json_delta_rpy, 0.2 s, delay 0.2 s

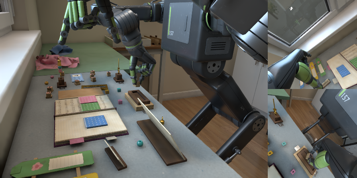R 286 58 80, 16 7 -99, -93 -32 -17, 4, tips 15 34 124, 16 59 125, 6 45 63, -10 43 56, -22 42 51. L 487 278 268, 0 0 -100, -100 0 0, 72, tips 15 12 123, 16 -105 124, 6 -43 74, -10 -40 66, -22 -39 60. Base. Camera 556 735 330, -33 -87 -36, -94 34 2

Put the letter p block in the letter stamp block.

{"right": {"position": {"x": -0.8, "y": -1.5, "z": -3.0}, "rotation": {"roll": 0.3, "pitch": -0.2, "yaw": -6.0}, "grip": 0.00, "thumb": {"thumb_x": 1.9, "thumb_y": -0.2, "thumb_z": 0.0}}}
